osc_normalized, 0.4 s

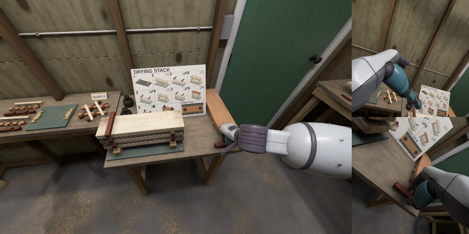R 518 -309 893, 3 -27 -96, 100 8 1, 13, tips 21 42 153, 30 76 155, 6 75 154. L 491 441 1440, 44 -73 -52, -90 -36 -26, 119, tips 21 14 152, 30 -130 154, 6 -130 154. Base. Camera 183 -9 1467, 68 -7 -73, -11 -99 0

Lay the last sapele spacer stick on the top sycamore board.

[0.142, 0.154, 0.333, 0.002, 0.006, 0.328, 0.99, 0.000, -0.031, 0.011, -0.004, 0.013, 0.005, 0.000, 0.000, 0.000, 0.000, 0.000, 0.000, 0.000, 0.000, 0.000, -1.00, 0.000, 0.000, 0.000, 0.000, 0.000, 0.000, 0.000, 0.000, 0.000, 0.000, 0.000, 0.000]
